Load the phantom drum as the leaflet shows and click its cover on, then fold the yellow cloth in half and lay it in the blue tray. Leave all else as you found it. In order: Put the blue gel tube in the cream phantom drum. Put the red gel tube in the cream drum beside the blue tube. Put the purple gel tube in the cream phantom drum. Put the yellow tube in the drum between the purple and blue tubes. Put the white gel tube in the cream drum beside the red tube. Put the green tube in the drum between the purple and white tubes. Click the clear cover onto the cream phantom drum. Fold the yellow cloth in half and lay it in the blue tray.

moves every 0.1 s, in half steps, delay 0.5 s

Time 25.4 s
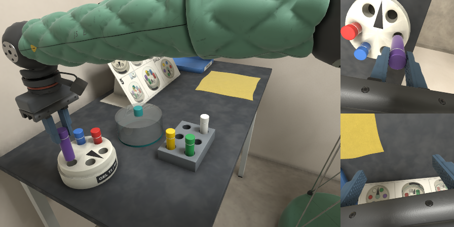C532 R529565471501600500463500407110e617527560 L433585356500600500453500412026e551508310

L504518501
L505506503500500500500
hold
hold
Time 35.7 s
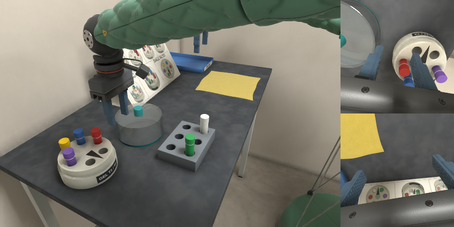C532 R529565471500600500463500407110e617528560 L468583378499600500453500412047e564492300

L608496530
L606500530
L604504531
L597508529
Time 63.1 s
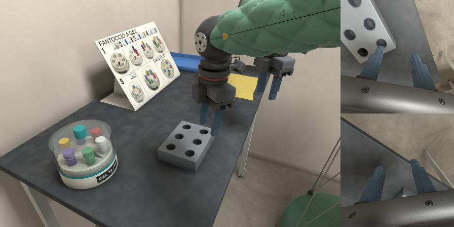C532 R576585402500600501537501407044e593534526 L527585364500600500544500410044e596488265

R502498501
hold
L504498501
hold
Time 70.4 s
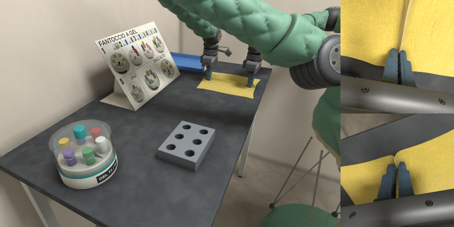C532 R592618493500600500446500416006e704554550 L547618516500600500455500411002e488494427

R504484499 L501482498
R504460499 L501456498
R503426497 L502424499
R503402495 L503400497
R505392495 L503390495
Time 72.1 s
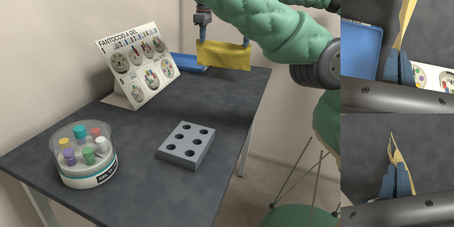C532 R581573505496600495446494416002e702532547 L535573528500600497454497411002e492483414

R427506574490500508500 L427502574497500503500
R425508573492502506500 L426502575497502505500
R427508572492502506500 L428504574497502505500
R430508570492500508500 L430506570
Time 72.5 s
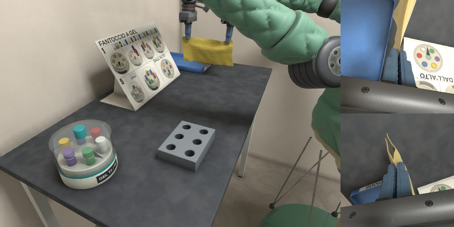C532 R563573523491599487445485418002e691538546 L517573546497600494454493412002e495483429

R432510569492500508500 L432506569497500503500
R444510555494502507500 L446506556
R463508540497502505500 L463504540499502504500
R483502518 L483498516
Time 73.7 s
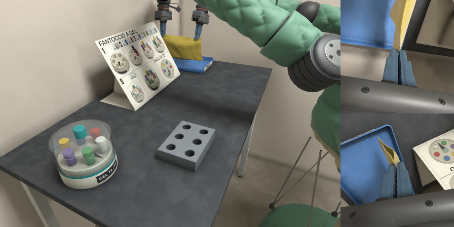C532 R534576551482595475447469421002e666545537 L488576576494599489453487413002e503491457

hold
L502496499
hold
hold
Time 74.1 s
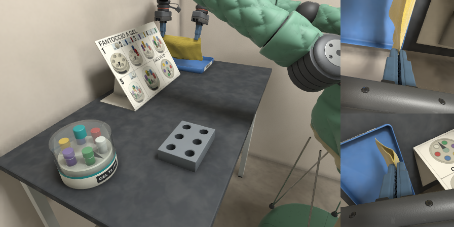C532 R533577552482595475447469421002e666545537 L488577576494599488453487413002e503491458

hold
hold
hold
hold
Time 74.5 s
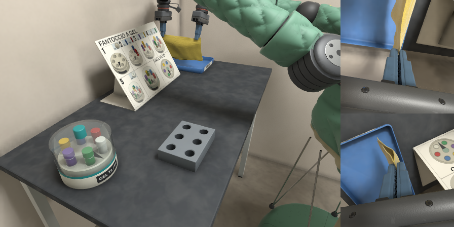C532 R533577552482595475447469421002e666545537 L488577576494599488453487413002e503491458

hold
hold
hold
hold
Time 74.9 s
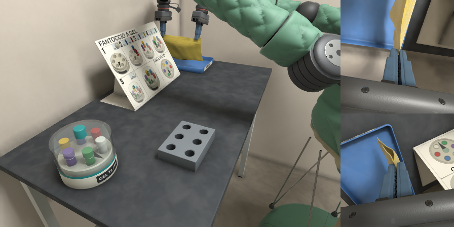C532 R533577552482595475447469421002e666545537 L488577576494599488453487413002e503491458

hold
R501516498 L501514498498500501500
R500538500498500501500 L498536499
R501554504495500503500 L500552506497500503500
R507556514493500504500 L505554514497500503500
R515554523493500504500 L513552522497500503500
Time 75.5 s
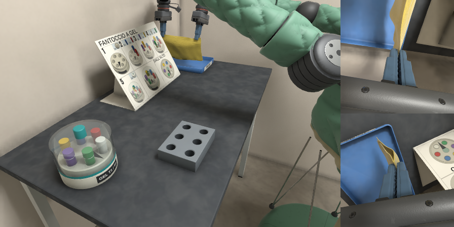C532 R533577552482595475447469421002e666545537 L488577576494599488453487413002e503491458

R521548528495500505500 L517546529498500501500
R523546531495500505500 L522544533498500501500
R524544535493500504500 L524544535
R524544535493500504500 L522542535499500502500
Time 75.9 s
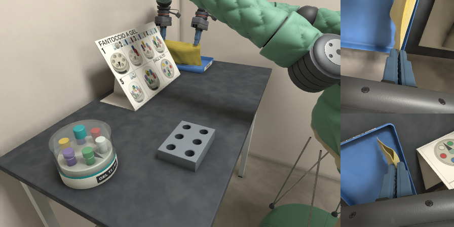C532 R533588553481594472447466422002e667553538 L488587578493599486453484413002e504495463

R522542535495500503500 L522540535499500502500
R522538535495498503500 L522536535499500502500
R524534535495500503500 L520534534498500501500
R524532533495500503500 L522532533498500501500
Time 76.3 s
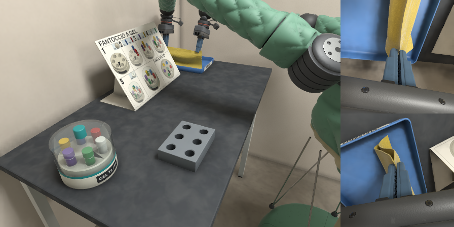C532 R537598561478592467448460424002e670561540 L492598585492598484453482413002e508500473

R522530533497500503500 L520530532497500503500
R519526528497500503500 L519526530
R518522526497500503500 L516522525
R511512513 L511510513e513550537
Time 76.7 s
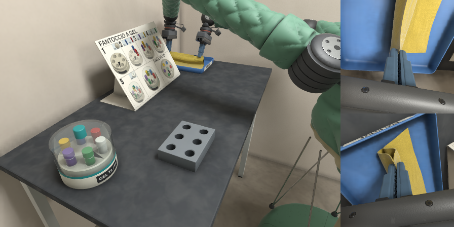C532 R541607568476590464450457425002e672566540 L496606592491598483454481414002e511504480

hold
R501496496500500500500
hold
hold
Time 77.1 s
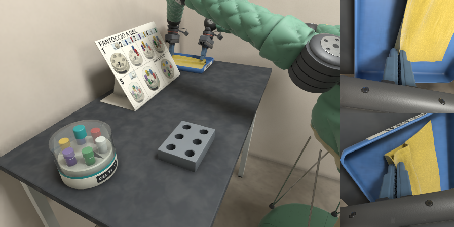C532 R545614575474588461451453427002e674570541 L500613599490598481454478414002e517511489

L502496501
R504496499
R504496499
hold
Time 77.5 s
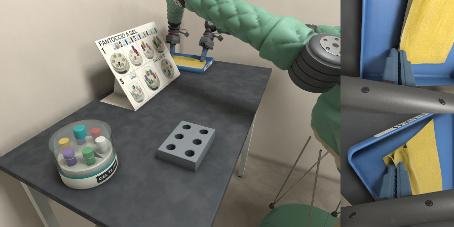C532 R545615576473588461451453427002e675572541 L500614600490598481454479414002e517513491

hold
R507496504503500497500
R510494509507500496500
R511494511508500494500
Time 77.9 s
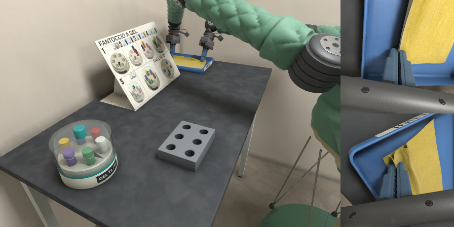C532 R546615577473588461451452427002e675572541 L501615601490598481454479414002e517513491

R511496511508500494500
R510496511510500494500
R510494511510500494500
hold
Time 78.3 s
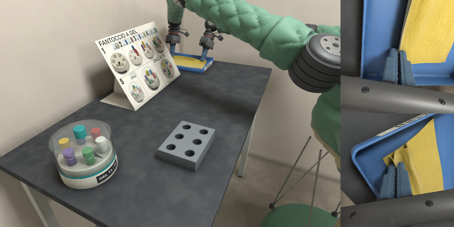C532 R546615578474589463450455426002e675570541 L500615601490598481454479414002e517513491

L501496496499500502500
hold
R505498497
R505498497500500500516 L501494498500500500520
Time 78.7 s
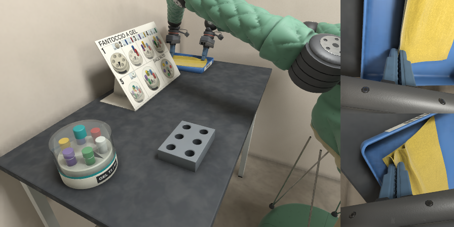C532 R548615581478592468448461424002e675568541 L500615601490598481454479414002e517513491

hold
hold
hold
R502494499 L504494499
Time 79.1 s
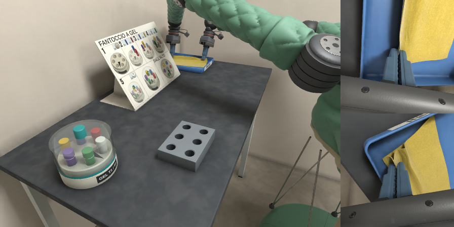C532 R548614581479593470448463423002e674567541 L500615600490598481454478414002e517513491

R504480501505500497500 L504480501502500499500
R506462502508500494522 L506462502505500497518
R509442498513500491500 L509440498509500496500
R514430495518500488500 L514426495512500495500
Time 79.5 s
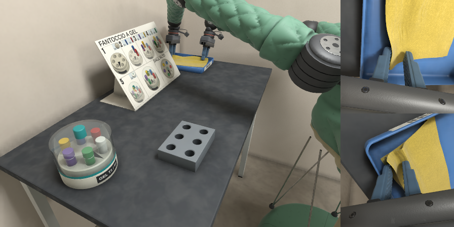C532 R548615581479593470448463423018e675567541 L500614600490598481454478414022e517513491

R520416487523500485500 L520414487514500493500
R524412480523500485500 L522410479514500493500
R525410478523500485500 L525408478512500493500
R523416477521500485520 L523414477512500493520
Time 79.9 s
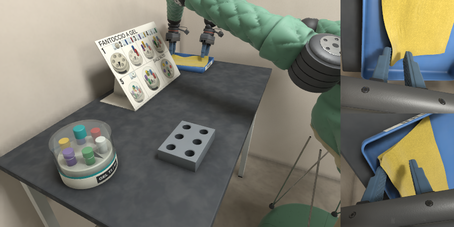C532 R549610582482595473447467422040e674564541 L501610601491598483454481414022e517512490

R517434482516500488500 L519434482510500494500
R512454487510500492500 L512454487507500496500
R508474494505500495500 L508476494
L505490497
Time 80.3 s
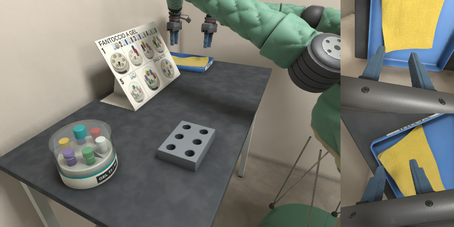C532 R553590578493599491444489418040e678546543 L505590598497600494453493412040e511500477

hold
hold
hold
hold
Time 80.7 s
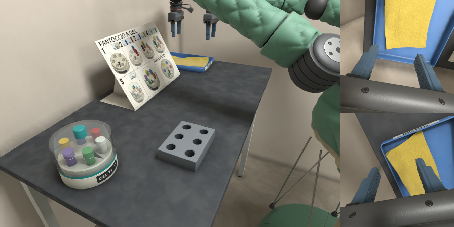C532 R556580576500600500444500417060e678537542 L508580595500600500453500412060e508495470

hold
hold
hold
hold
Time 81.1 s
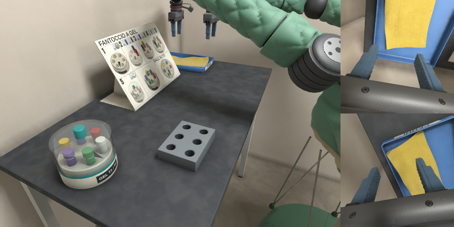C532 R556580576500600500444500417060e678537542 L508580595500600500453500412060e508495470

hold
L502494499
L502494501
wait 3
R493518494500498500480 L503494497
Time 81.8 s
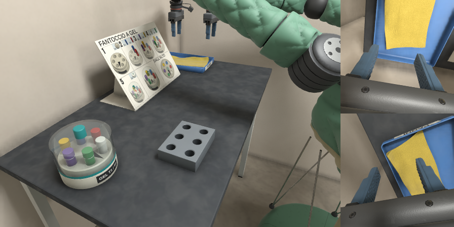C532 R556580576500600500444500417060e678537542 L508580595500600500453500412060e508495470

R484542490
R473570486502496501500
R467588485502496501500
R465598482500496500500
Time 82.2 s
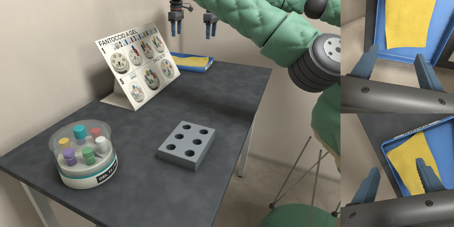C532 R556580576500600500444500417060e678537542 L508580596500600500453500412060e508495470

R473592486499496502500
R484584491
R495566495
R503546497
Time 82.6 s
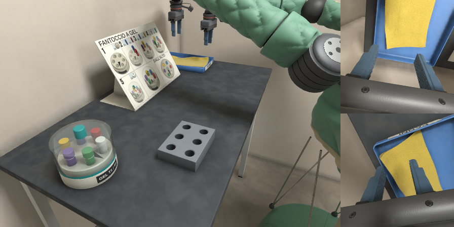C532 R551591574500600500446501416040e675542541 L508579595500600500453500412060e508495470

R503528497
R498512493500504500500
R491502487500506500500
R488500484500508500500
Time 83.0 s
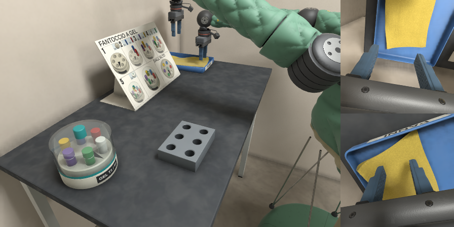C532 R545613572500600500448500415040e669554539 L508579596500600500453500412060e508495470

R488498482500510500500
R488500482500510500500
R488500482500508500500
R490498483500508500500
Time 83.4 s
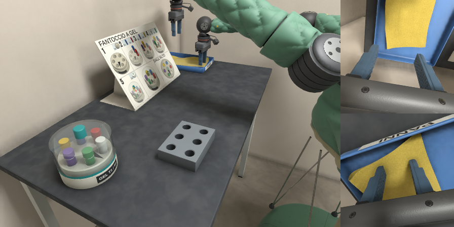C532 R544617571500600500446500416040e668557539 L508579595500600500453500412060e508495470

R490496483500508500500
R495476488
R502450494499502502500
R512418495
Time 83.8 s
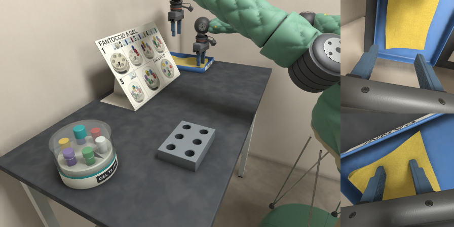C532 R542617568500600500441500420040e666557538 L508579595500600500453500412060e508495470

R523396492
R530386489
R530392487
R527414491
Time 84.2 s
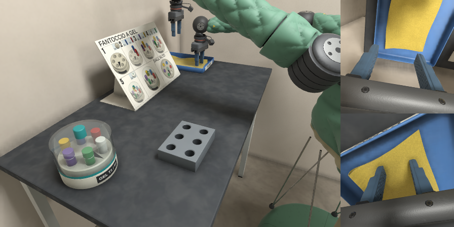C532 R540612566500600500437500422040e664554537 L508580596500600500453500412060e508495470

R519438491
R512466495
hold
hold
